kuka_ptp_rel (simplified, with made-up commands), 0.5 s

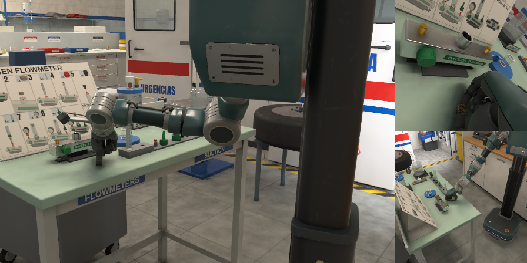R joints 20 26 -21 88 -6 -86 73, 564 -307 -4, 2 -3 -100, 55 -83 3, 6, tips 18 31 105, 18 61 107, 6 44 71, -9 40 63, -22 39 58. Torso joints 766. Base. Camera -106 652 395, 34 -91 -25, -94 -35 2

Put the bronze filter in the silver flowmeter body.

PTP_REL {A1 4.10, A2 1.71, A3 0.88, A4 1.66, A5 3.91, A6 -1.50, A7 -6.88}
GRIP(1.9)
SET_index({index_x 0.0, index_y -1.3, index_z -0.3})
SET_middle({middle_x 0.1, middle_y 0.1, middle_z -3.8})
SET_ring({ring_x -0.9, ring_y 0.9, ring_z -3.6})
SET_little({little_x 0.5, little_y 1.4, little_z -3.6})
